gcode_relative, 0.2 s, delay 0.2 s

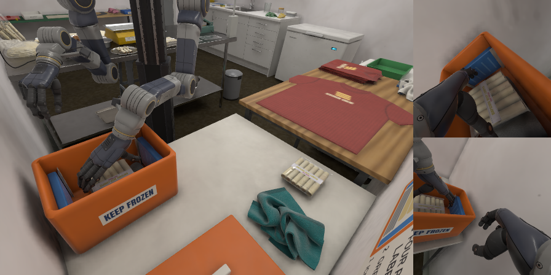R 438 -204 252, 30 0 -96, 96 -1 30, 46, tips 15 17 124, 24 77 125, 6 77 125, -10 40 66, -22 39 59. L 562 -11 124, -1 1 -100, -64 77 1, 96, tips 15 32 110, 21 -126 110, 4 -126 112, -12 -126 108, -29 -122 88. Base. Camera 977 235 597, -78 5 -62, 2 100 5

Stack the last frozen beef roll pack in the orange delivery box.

T2 G91 G1 X-4.5 Y34.3 Z27.5 A-0.1 B-0.2 C5.9 S96.0
